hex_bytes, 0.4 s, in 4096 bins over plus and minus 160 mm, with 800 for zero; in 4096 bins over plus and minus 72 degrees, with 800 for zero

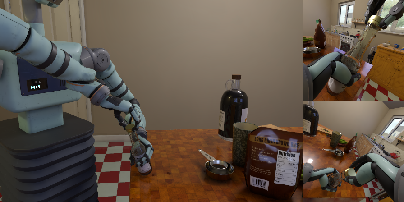R -65 244 643, 25 94 22, 91 -15 -39, 21, tips 13 22 104, 19 55 105, 3 55 105. L -49 372 645, -37 52 -77, -87 11 49, 4, tips 14 -27 101, 19 -48 102, 5 -40 99. Camera 429, 0 25 97, 100 0 0

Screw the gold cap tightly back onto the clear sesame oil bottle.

8038048598037FD6A6EDB800800800800800800800800800805803804800800800FFF8008008008037F380C8078117F1
